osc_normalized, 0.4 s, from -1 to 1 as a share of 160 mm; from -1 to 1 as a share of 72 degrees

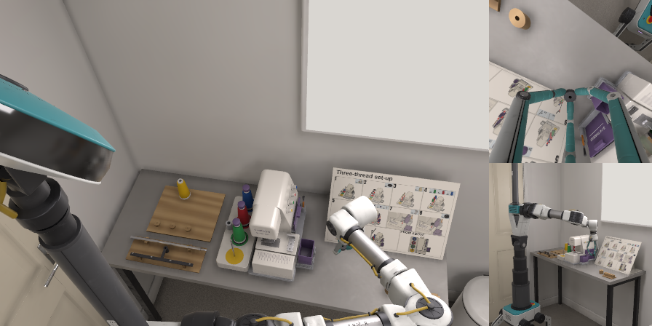R 495 -459 882, 16 8 -98, 17 98 11, 20, tips 0 -17 199, 14 8 199, -14 8 199. Base. Camera -278 -298 2281, 63 11 -77, 7 -99 -9

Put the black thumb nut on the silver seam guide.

[0.056, 0.615, 0.166, 0.007, -0.003, 0.133, 0.94, 0.000, 0.000, 0.000, 0.000, 0.000, 0.000, 0.000, 0.000, 0.000, 0.000, 0.000, 0.000]
